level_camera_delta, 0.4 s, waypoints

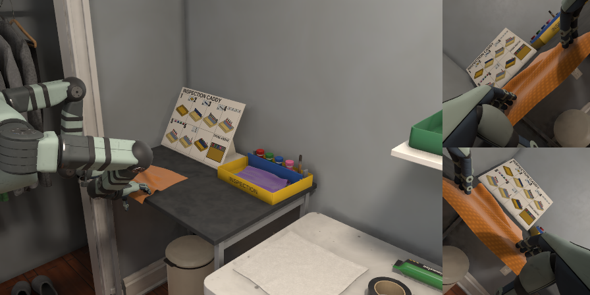R -317 766 1360, 23 90 37, 64 -43 64, 81, tips 12 -10 103, 18 87 105, 3 89 105, -10 88 102. L -429 766 1474, 39 89 21, -65 43 -62, 81, tips 13 9 103, 18 -89 104, 3 -89 106, -10 -89 102. Base. Camera 757, 0 38 93, 100 0 0

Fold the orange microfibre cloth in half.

R500492500500500500500t500501500i500500500m500498500r500500500 L498490498t500499500i500501500m500502500r500501500 B500500500
